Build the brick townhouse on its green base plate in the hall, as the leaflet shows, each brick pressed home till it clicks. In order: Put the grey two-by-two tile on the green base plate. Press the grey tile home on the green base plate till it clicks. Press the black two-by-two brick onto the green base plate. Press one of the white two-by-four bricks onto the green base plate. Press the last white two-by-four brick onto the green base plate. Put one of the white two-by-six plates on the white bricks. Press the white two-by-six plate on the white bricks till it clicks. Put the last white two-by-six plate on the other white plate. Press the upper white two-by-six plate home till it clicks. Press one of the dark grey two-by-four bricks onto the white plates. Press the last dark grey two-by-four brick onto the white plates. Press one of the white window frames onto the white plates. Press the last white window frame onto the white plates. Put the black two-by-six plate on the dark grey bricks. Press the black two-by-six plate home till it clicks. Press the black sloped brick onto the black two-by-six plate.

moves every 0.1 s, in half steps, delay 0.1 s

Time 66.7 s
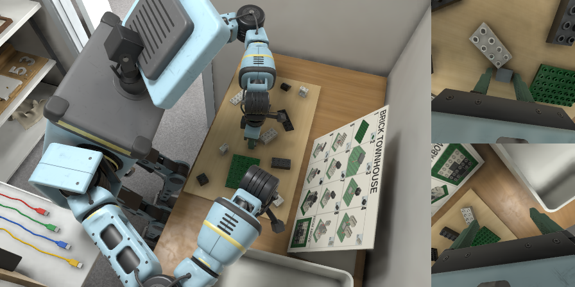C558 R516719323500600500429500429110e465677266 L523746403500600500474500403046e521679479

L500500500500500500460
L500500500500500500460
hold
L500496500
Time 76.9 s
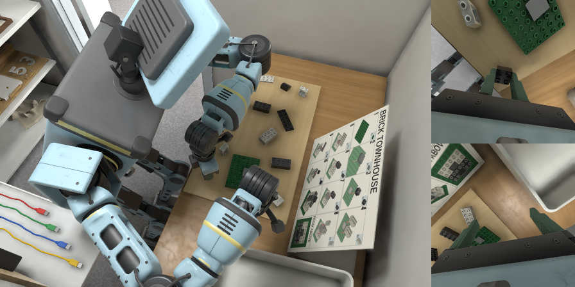C558 R516719323500600500429500429110e465677266 L485733366500600500532500405031e522671433

L590512523500552500500e510508554
L580538521500554500500e507520544
L565550517500554500500
L544540510499542497500
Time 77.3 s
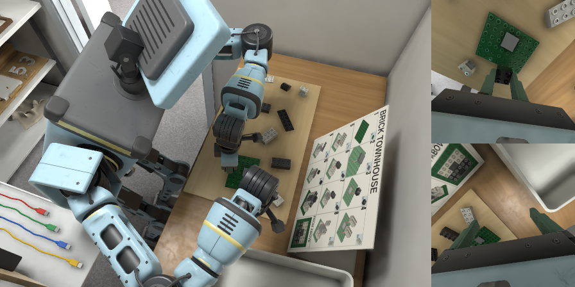C558 R516720323499600500429500429110e465677266 L503734371500600500494500400031e524672444

L520522504501520498500
hold
L498500499500500500500
hold
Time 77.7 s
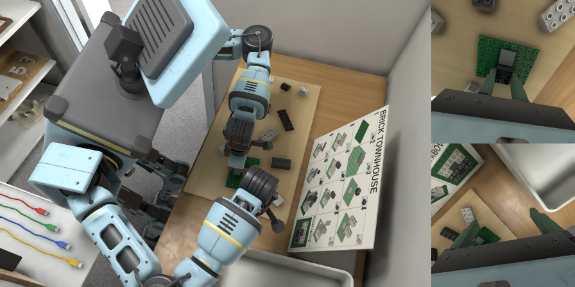C558 R516720323500600500429500429110e465677266 L509739373500600500475500403031e525675447

hold
L500504500
L501508498
L503510499
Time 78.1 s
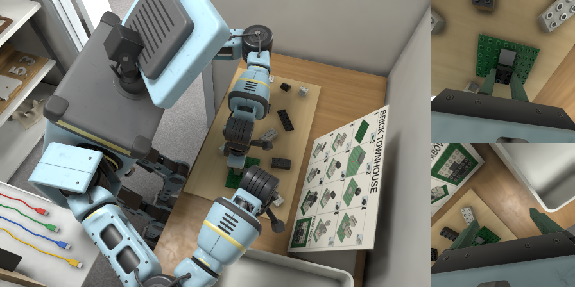C558 R516719323500600500429500429110e465677266 L509739373500600500475500403031e525675447

L503508499
L500508500
L500506500
hold
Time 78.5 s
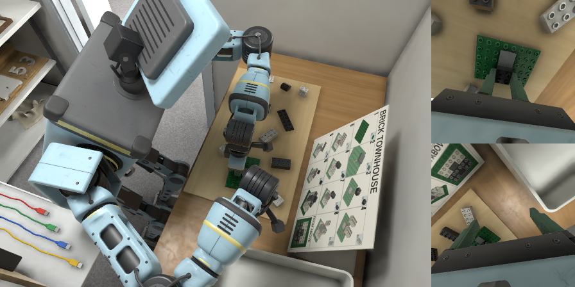C558 R516719323500600500429500429110e465677266 L509741372500600500475500403031e525676447

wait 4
L500506500
L500510500
L500512500
L500516500
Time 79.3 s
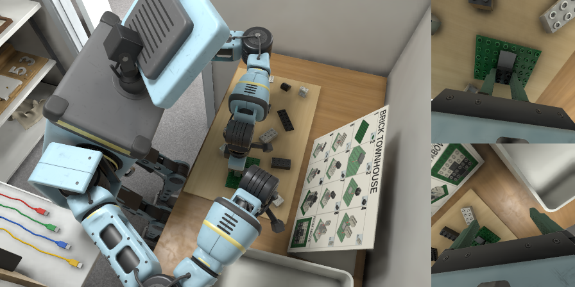C558 R516719323500600500429500429110e465677266 L509742372500600500475500403031e525677447

L500518500
L500518500
L500520500
L500518500
L500510500
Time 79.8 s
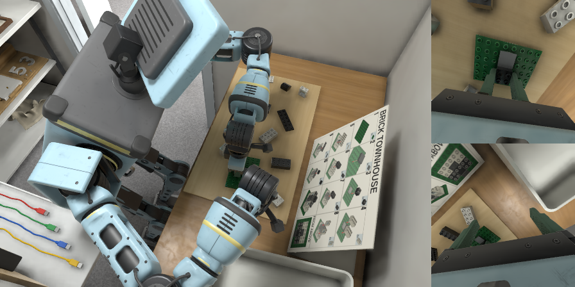C558 R516719323500600500429500429110e465677266 L509742372501600500475500403031e525677446

L500504500
L500502500
hold
hold
R515470485 L500502500500500500540
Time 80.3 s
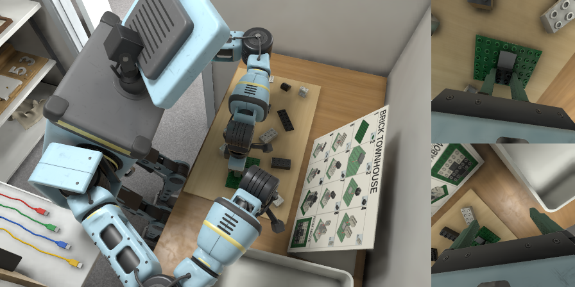C558 R516719323500600500429500429110e465677266 L509742372501600500475500403031e525677446

R531442468 L500498500500500500540
R546436452 L500480500500500500540
R555446443 L502460496500496500532
R562448437e507454509 L518450484500474500500
